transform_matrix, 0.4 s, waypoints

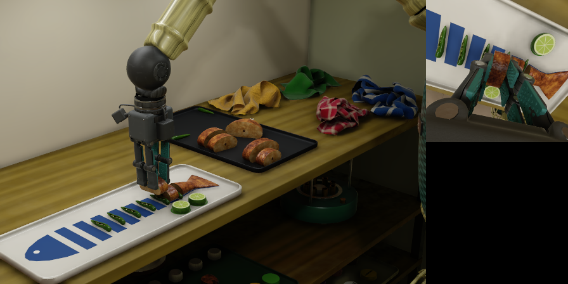R 726 54 69, -1 0 -100, -45 -89 0, 23. Base. Camera 353 1331 656, 18 -92 -36, -98 -19 0
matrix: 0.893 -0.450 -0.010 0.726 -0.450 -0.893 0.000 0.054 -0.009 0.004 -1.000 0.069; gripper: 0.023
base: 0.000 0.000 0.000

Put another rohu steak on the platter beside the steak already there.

matrix: 0.850 -0.527 -0.002 0.728 -0.527 -0.850 -0.001 0.059 -0.001 0.002 -1.000 0.065; gripper: 0.020
base: 0.000 0.000 0.001
